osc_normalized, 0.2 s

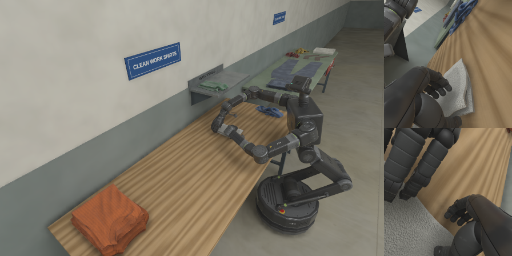R 643 -140 34, 16 -36 -92, 49 84 -24, 54, tips 15 12 125, 21 81 126, 4 82 126, -13 81 122, -28 83 110. L 518 -61 33, 13 -41 -90, 36 87 -34, 48, tips 15 -15 125, 21 -78 126, 4 -77 126, -13 -79 122, -28 -80 109. Base. Camera 548 1456 1045, 17 -83 -53, -98 -17 -5

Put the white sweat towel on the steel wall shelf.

[0.015, 0.023, -0.001, 0.000, 0.000, 0.000, -0.18, 0.000, 0.000, 0.000, -0.001, -0.006, -0.004, 0.000, 0.000, 0.000, 0.000, 0.000, 0.000, 0.002, 0.010, 0.000, 0.011, 0.021, 0.005, 0.000, 0.000, 0.000, -0.04, -0.004, -0.008, 0.002, 0.000, 0.000, 0.000, 0.000, 0.000, 0.000, 0.000, 0.000, 0.000, 0.007, -0.003, 0.000, 0.000, 0.000, 0.000]
